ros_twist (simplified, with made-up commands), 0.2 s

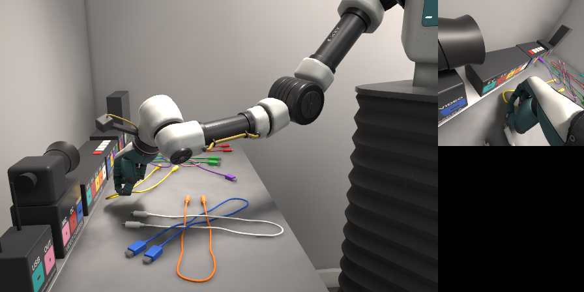R 579 -409 818, 24 -2 -97, -8 -100 0, 0, tips 18 39 107, 19 51 109, 7 44 63, -10 41 56, -22 41 51. Base. Camera 837 309 1132, -57 -78 -26, -80 60 0

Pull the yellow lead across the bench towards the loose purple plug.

twist: {linear: {x: 0.003, y: 0.001, z: 0.006}, angular: {x: 0.00, y: 0.00, z: 0.00}}
gripper: {position: 0.000}
thumb: {thumb_x: 0.000, thumb_y: 0.000, thumb_z: 0.000}
index: {index_x: 0.000, index_y: 0.000, index_z: 0.000}
middle: {middle_x: 0.000, middle_y: 0.006, middle_z: -0.001}
ring: {ring_x: 0.002, ring_y: 0.008, ring_z: -0.004}
little: {little_x: 0.000, little_y: 0.000, little_z: 0.000}
cmd_vel: {linear: {x: 0.000, y: 0.000}, angular: {z: 0.00}}
